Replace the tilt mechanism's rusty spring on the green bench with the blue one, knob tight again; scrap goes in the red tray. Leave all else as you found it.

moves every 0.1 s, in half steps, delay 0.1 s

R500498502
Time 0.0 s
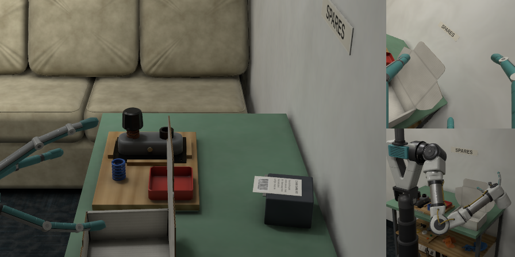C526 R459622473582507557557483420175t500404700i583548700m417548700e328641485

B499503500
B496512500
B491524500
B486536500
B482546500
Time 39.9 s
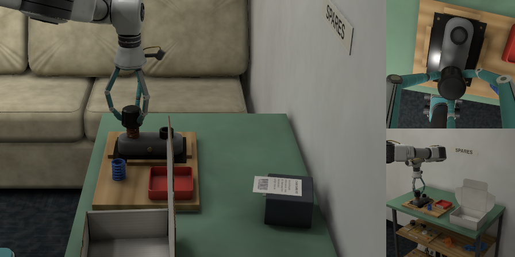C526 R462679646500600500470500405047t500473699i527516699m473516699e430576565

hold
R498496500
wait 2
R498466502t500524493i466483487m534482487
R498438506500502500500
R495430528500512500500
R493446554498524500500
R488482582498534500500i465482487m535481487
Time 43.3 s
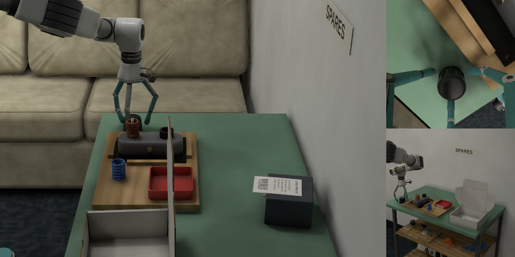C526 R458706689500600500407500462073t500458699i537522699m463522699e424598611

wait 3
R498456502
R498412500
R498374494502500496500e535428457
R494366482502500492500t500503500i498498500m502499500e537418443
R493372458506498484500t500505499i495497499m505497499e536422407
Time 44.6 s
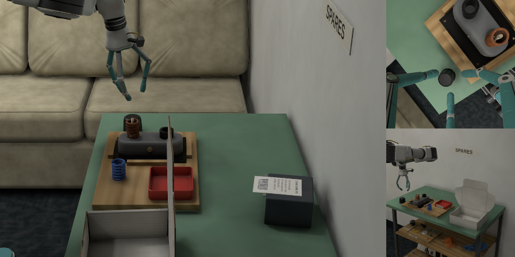C526 R458675676519598508410521462057t500464699i530518699m470517699e432580582

R480490386521496454500
R482492386521496454500
R484494388521498452500
R484494392519498454500
R486496424513498466500
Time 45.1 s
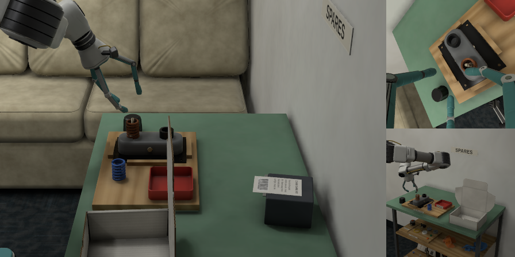C526 R457671652549585522423553466065t500461700i534520699m466520699e422585549

R491496460
hold
R500498502500500498500
hold
hold
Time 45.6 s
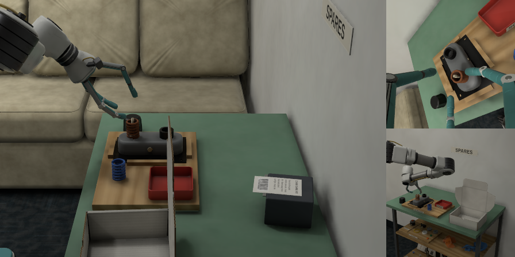C526 R456670643560575527432566469066t500461700i534520699m466520699e414590537

R504522504504500492500
R512548508506500486500
R514562508506500484500
R514556508506498488500
R512548508504498492500
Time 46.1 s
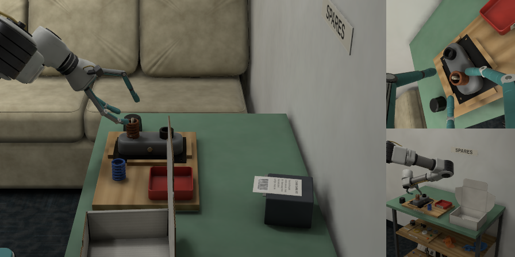C526 R458676644564571529435570470066t500461700i534520699m466520699e413595538

R510546508
R510546510502500496500
R510542508
R508530506
hold
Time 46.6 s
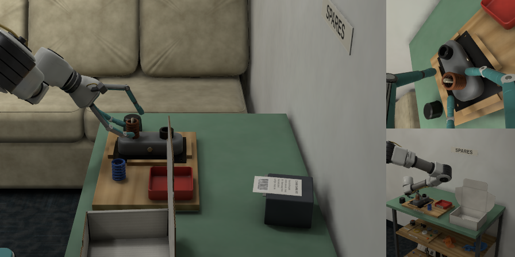C526 R461686645567568531438573472066t500461700i534520699m466520699e411602540

hold
hold
hold
Rt500506500i496497500m505497500
Rt500511500i491495500m509494500
Rt500512500i490494500m510494500
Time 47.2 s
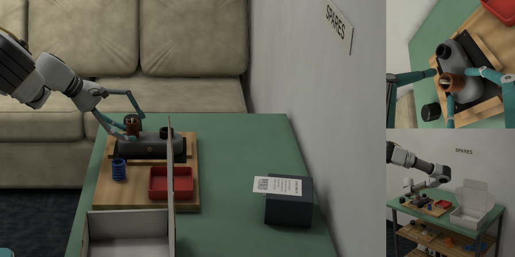C526 R462688645567568531438574472060t500464700i532518699m468518699e411603541

Rt500512500i490494500m510494500
Rt500501500i496498500m504498500
Ri496498500m500501500
Rt500504499m503498499
R498498502t500510498i492496498m509495498
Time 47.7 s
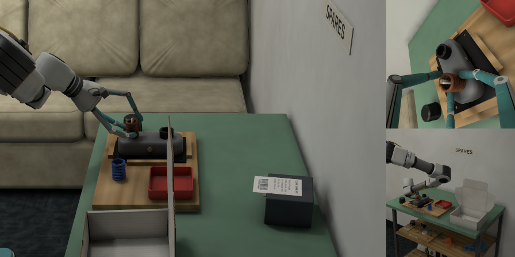C526 R462688645567568531438574472041t500472700i522513699m476513700e411603541

Rt500513497i488493496m514492496
Rt500509498i491495497m510495497
R498486502i491496497m510495497e504488496
R500462502i489496497m512495497e506476490
R500438502500500498500i488496497m513495497e508466486
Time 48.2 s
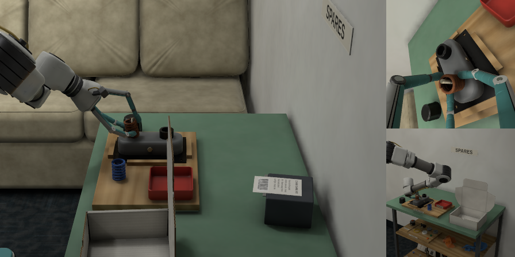C526 R462687645567568531438573472034t500478699i521511699m478512699e411603541

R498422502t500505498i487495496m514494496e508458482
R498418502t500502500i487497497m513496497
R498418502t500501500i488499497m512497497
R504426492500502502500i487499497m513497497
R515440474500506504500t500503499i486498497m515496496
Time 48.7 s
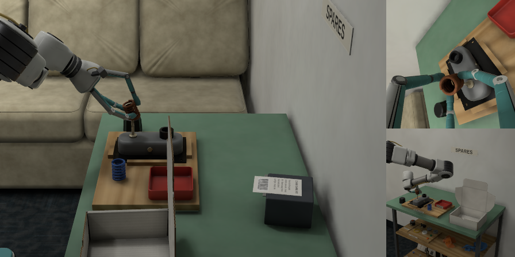C526 R462672645567567531439574472032t500481698i521511699m478512699e413595538

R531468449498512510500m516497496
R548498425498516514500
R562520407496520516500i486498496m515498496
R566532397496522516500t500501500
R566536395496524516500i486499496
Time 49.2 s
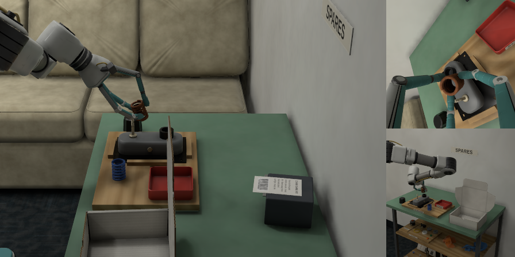C526 R470670632564573524431568477032t500482698i521512699m479513699e411588531

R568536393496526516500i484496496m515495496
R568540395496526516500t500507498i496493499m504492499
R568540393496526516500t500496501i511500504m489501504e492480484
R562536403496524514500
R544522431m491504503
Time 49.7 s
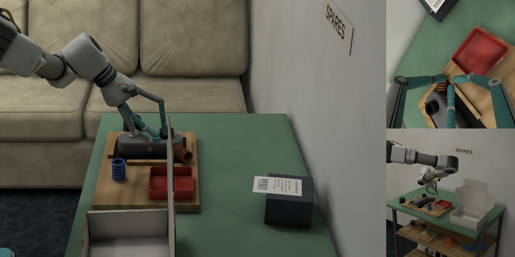C526 R483679609558580511420559488019t500482698i513508698m487508698e408584526

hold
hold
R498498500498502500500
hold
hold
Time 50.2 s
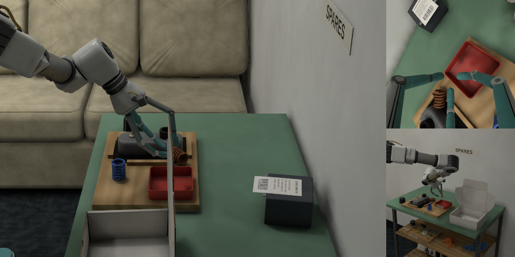C526 R488681602556582507418557492029t500479699i518510699m482511700e407582525

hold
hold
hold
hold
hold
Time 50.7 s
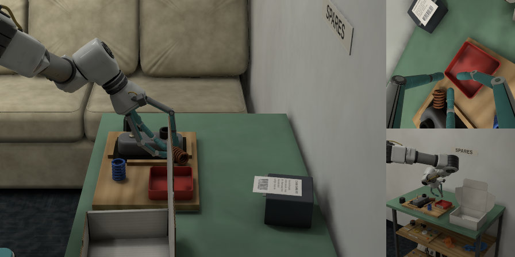C526 R488681602556582507418557492029t500479699i518510699m482511700e408582525

hold
R504496510508510508500t500495500i505503500m495503500
R508496518516520518500t500489500i510506500m491505500
R513494528519530524500t500485500i514508500m487508500
R513496530521534528500t500489500m490506500
R513496532519534528500
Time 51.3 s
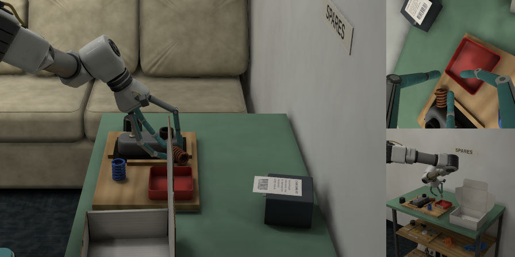C526 R489681604551586508414551503050t500467699i527516699m473516700e410581527

R513496530519534528500i502501500
R511496532517536528500
R513496530517536528500m499500500
R513496532515536528500
R513496530513536528500
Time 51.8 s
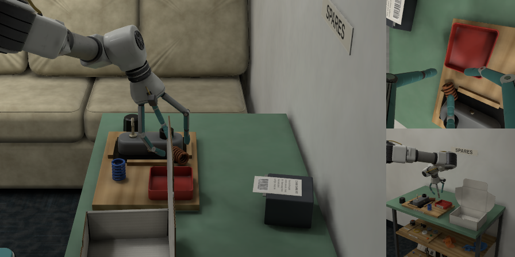C526 R491682610535593509410531530063t500462699i533519699m467519700e416580535

R511498530511538530500
R513498532511538530500
R513498530509538530500
R513496530507538530500
R513496530505538530500
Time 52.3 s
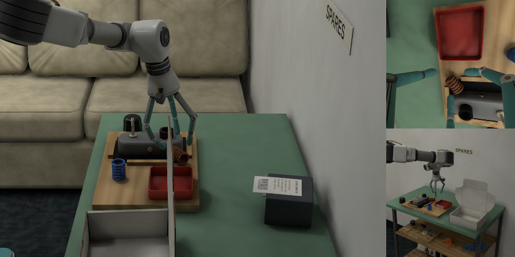C526 R493682616518598511417509555063t500462699i533519699m467519700e421580544

R513498532505538530500e527504569
R513498532503538528500e526506573
R513500532503538528500e524508577
R513498530501540530500
R511498528499538528500
